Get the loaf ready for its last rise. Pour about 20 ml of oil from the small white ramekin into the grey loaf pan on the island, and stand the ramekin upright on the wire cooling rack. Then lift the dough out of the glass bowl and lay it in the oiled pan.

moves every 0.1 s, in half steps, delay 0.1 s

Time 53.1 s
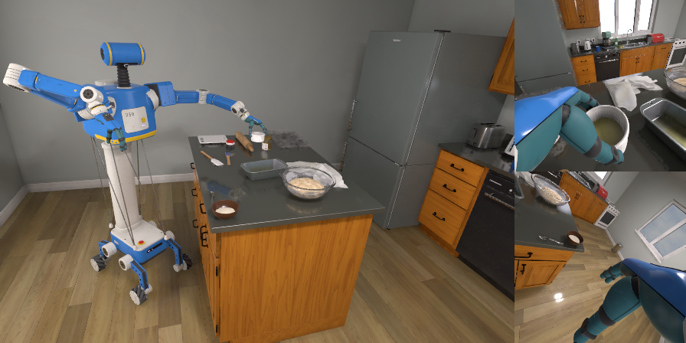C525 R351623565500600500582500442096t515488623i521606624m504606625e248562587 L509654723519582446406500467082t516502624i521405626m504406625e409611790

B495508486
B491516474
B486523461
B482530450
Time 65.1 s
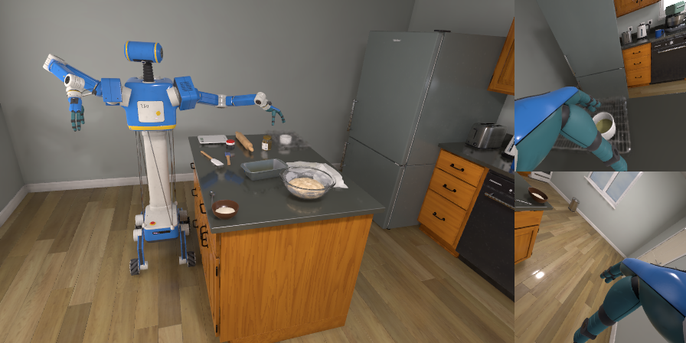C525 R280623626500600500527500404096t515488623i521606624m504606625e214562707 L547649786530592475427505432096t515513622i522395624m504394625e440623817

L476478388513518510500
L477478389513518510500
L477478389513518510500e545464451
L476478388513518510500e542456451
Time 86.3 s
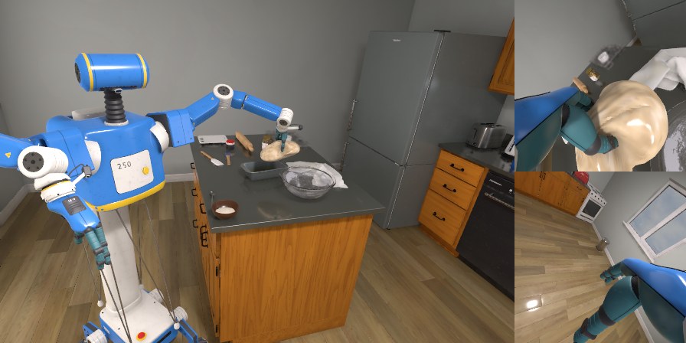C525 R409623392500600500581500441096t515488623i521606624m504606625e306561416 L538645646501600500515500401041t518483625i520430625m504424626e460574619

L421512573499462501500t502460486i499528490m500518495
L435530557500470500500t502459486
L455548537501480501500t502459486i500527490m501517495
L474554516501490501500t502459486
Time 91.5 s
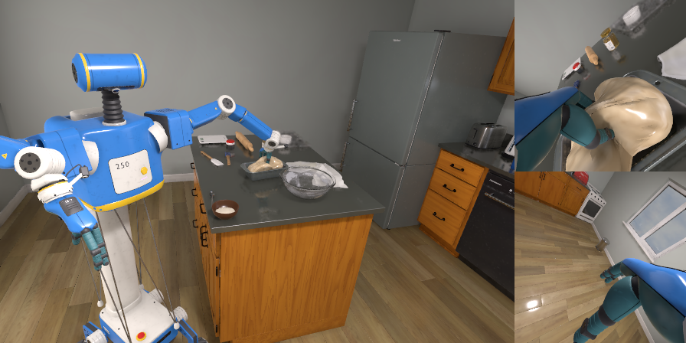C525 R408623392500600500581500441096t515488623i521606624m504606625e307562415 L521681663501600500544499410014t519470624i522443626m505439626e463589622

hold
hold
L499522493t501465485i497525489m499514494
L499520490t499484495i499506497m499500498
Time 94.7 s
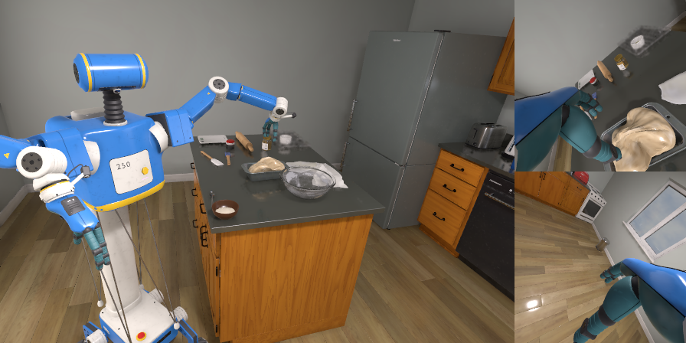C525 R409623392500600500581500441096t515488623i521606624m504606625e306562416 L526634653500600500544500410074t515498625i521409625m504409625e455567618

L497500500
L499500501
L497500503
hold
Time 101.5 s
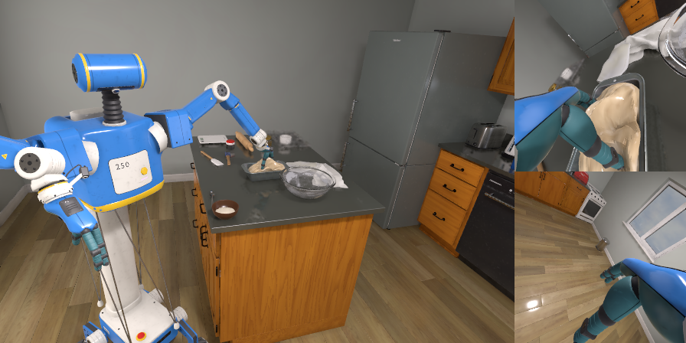C525 R409623392500600500581500441096t515488623i521606624m504606625e306562416 L524677657500600499453499412094t514508624i521397625m504400626e454569620

L499444499
L496430498
L494414497
L486398491
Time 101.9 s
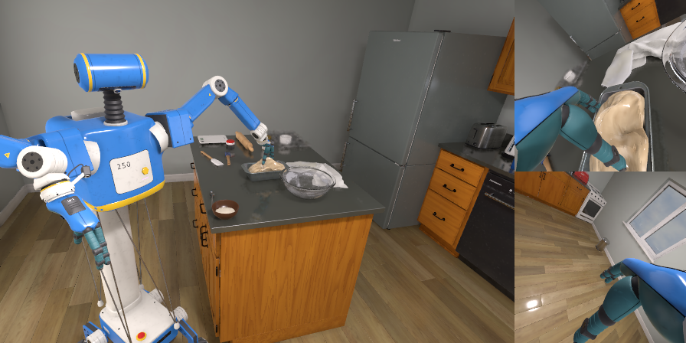C525 R409623392500600500581500441096t515488623i521606624m504606625e306562415 L524666657500600500453500412096t515509624i521397625m505397625e450562618

L475390482
L462390472
L454398466
L457418469
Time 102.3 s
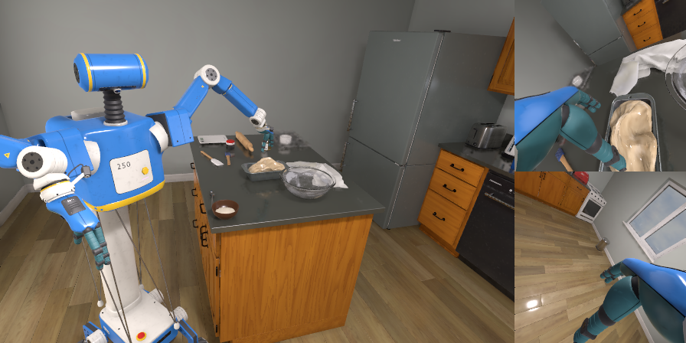C525 R409623392500600500581500441096t515488623i521606624m504606625e307562415 L521648654501600500453500412096t515509624i521397625m505397625e441552614

L468440478
L483468488
L494488497
hold
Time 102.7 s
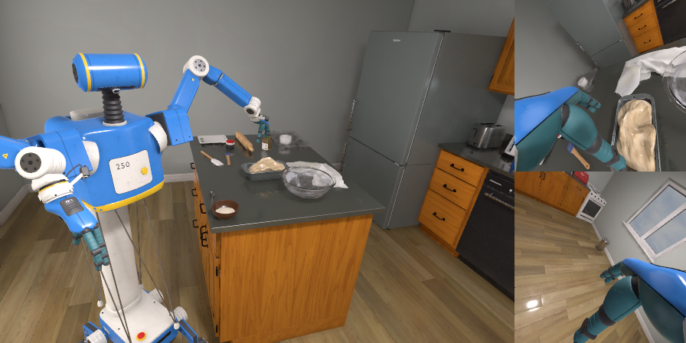C525 R408623392500600500581500441096t515488623i521606624m504606625e306562415 L514635649501600500453500412096t515509624i521397625m505397625e432544610

hold
hold
hold
hold
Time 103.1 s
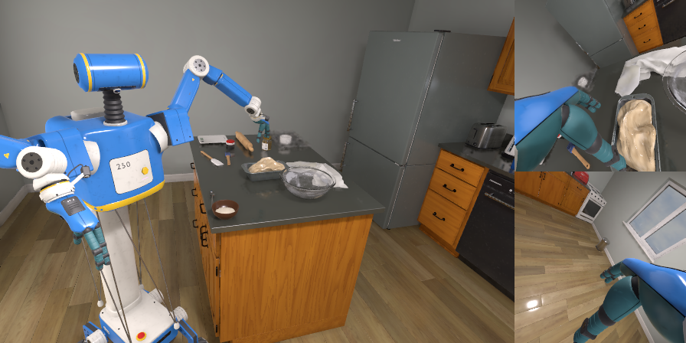C525 R409623392500600500581500441096t515488623i521606624m504606625e307562415 L515635649500600499453500412096t515509624i521397625m505397625e432544610

hold
L497498500
hold
hold
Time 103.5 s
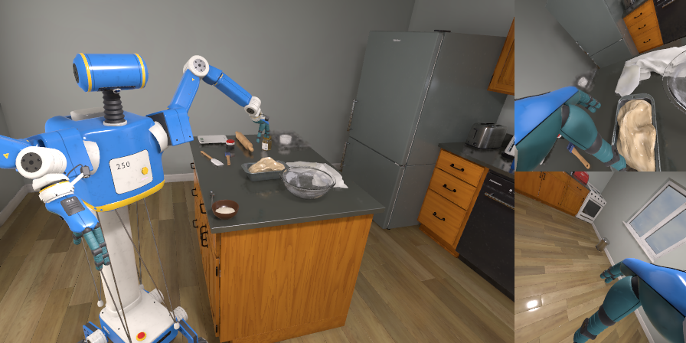C525 R409623392500600500581500441096t515488623i521606624m504606625e307562415 L515635649500600499453500412096t515509624i521397625m505397625e432544610

hold
hold
hold
hold
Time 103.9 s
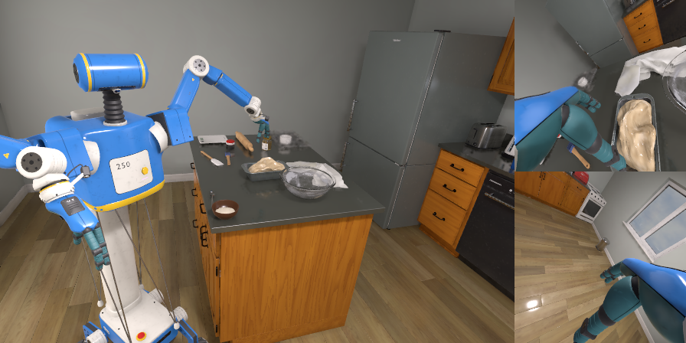C525 R409623392500600500581500441096t515488623i521606624m504606625e307562415 L514635649500600499453500412096t515509624i521397625m505397625e432544610

hold
hold
hold
hold
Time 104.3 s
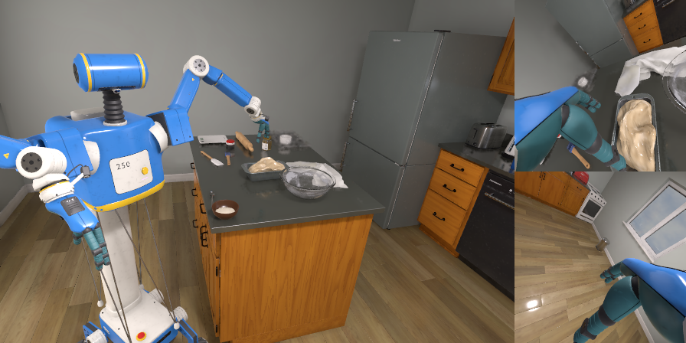C525 R409623392500600500581500441096t515488623i521606624m504606625e307562415 L514635649500600499453500412096t515509624i521397625m505397625e432544610

done
